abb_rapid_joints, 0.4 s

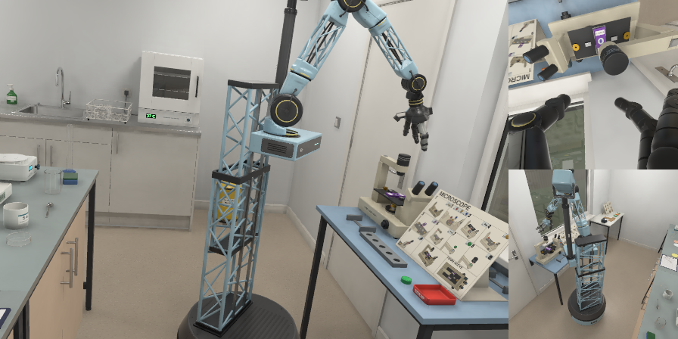R joints -25 16 8 118 2 24 -80, 593 363 424, 28 25 -93, -40 91 12, 79, tips 0 -53 176, 30 124 158, 0 49 178, -30 124 158. Torso joints 713. Base. Camera 669 -1648 683, -38 89 -25, 90 43 13
MoveAbsJ [-25.5,16.4,8.5,117.9,1.6,24.0,-80.3], vmax, fine, tool0;
g_MoveTo 78.9;
Set_thumb [0.0,-52.7,175.9];
Set_index [30.3,123.7,157.9];
Set_middle [0.0,49.4,177.9];
Set_ring [-30.3,123.8,157.9];
Set_torso [713.2];
Set_base [0.0,0.0,0.0];

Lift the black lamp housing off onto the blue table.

MoveAbsJ [-28.9,18.6,10.1,117.7,-6.7,25.4,-85.9], vmax, fine, tool0;
g_MoveTo 79.1;
Set_thumb [0.0,-52.3,175.9];
Set_index [30.3,125.2,156.9];
Set_middle [0.0,49.8,177.9];
Set_ring [-30.3,125.2,156.9];
